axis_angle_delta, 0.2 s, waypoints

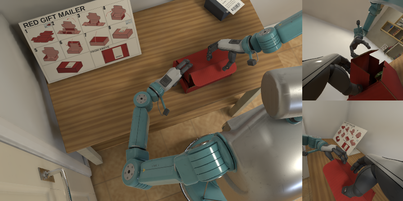R 391 -20 950, -18 37 -91, 90 44 0, 55, tips 15 12 125, 21 82 125, 4 82 125. L 433 89 887, 26 -78 -58, -22 53 -82, 46, tips 15 -17 124, 21 -79 126, 4 -77 125. Base. Camera 41 438 2139, 26 -13 -96, -42 -91 1

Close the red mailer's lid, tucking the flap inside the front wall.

right position: 0.2 0.5 -4.0; rotation: 0.32 -0.95 -0.06 17.1; gripper: 5.5; thumb: 0.0 -0.1 0.0; index: 0.0 0.0 0.0; middle: 0.0 0.0 0.0
left position: 0.0 -0.2 0.0; rotation: 0.73 0.08 -0.68 0.2; gripper: 4.5; thumb: 0.1 0.1 0.0; index: 0.0 0.3 -0.1; middle: 0.0 0.0 0.0
base: 0.0 0.0 0.0
